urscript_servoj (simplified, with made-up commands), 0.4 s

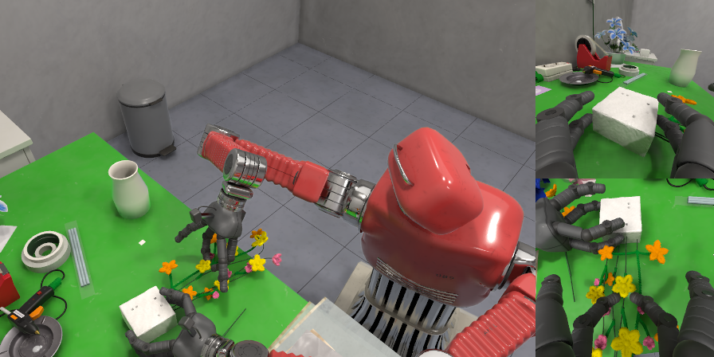R joints -18 89 85 139 -89 100 -25, 463 -403 71, 54 -12 -84, -31 -95 -7, 126, tips 18 -93 137, 18 89 139, -18 15 147, -18 -15 147. L joints 113 -18 -87 50 -30 22 -150, 620 -420 51, 4 -99 -14, -100 -5 8, 88, tips 18 53 147, 18 -51 147, -18 -55 147, -18 55 147. Torso joints 84. Camera 885 29 884, -61 -39 -69, -54 84 0
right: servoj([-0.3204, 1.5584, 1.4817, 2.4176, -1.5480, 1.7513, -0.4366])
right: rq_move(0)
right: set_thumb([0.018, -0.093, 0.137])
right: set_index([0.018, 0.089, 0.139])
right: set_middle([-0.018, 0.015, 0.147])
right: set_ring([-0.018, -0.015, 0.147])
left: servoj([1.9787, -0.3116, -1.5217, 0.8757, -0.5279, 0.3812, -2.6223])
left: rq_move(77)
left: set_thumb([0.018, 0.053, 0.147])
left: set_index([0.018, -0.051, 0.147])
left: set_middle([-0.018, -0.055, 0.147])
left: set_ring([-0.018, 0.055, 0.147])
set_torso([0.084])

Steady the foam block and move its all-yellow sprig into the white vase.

right: servoj([-0.3342, 1.5590, 1.4636, 2.4115, -1.5731, 1.7298, -0.4428])
right: set_thumb([0.018, -0.093, 0.136])
right: set_index([0.018, 0.090, 0.139])
right: set_middle([-0.018, 0.014, 0.147])
right: set_ring([-0.018, -0.014, 0.147])
left: rq_move(107)
left: set_thumb([0.018, 0.052, 0.147])
left: set_index([0.018, -0.052, 0.146])
left: set_middle([-0.018, -0.052, 0.147])
left: set_ring([-0.018, 0.052, 0.147])
